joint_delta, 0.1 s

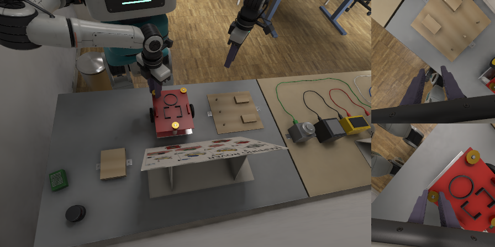R joints 105 14 -106 111 -80 73 160, 351 -9 110, 0 0 -100, 92 40 0, 25. L joints 107 78 -94 127 100 -98 -93, 340 330 183, 0 0 -100, 62 -78 0, 38. Torso joints 352. Base. Camera 813 -123 736, -40 25 -88, 37 93 10

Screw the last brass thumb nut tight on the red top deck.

R500500500500500500500511 B500500500
